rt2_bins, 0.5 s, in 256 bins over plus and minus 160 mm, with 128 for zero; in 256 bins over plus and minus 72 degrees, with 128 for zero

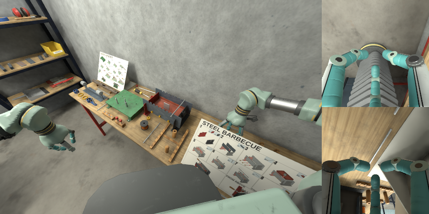R 382 -451 954, -13 12 -98, -71 68 17, 22, tips 0 -19 133, 17 10 133, -17 10 132. L 421 393 987, 0 0 -100, 97 -24 0, 32, tips 0 24 146, 20 -12 146, -21 -12 147. Base. Camera 105 -13 1519, 68 -11 -72, -16 -99 0

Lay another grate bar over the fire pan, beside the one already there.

0 122 148 83 128 128 128 215 128 128 128 128 128 128 128 128 128 128 128 128 128 128 128 197 128 128 128 128 128 128 128 128 128 128 128 128
